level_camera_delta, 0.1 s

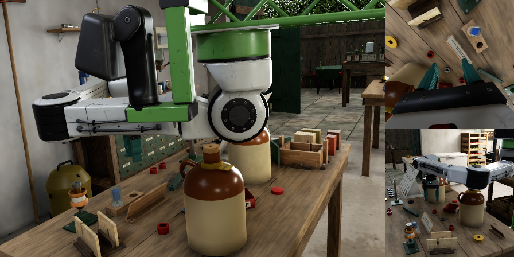R -213 325 1029, 1 100 -1, -47 1 88, 57. Base. Camera 551, -2 24 97, 100 8 0

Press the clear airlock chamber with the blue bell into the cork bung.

R465532524501500501500 B500500500
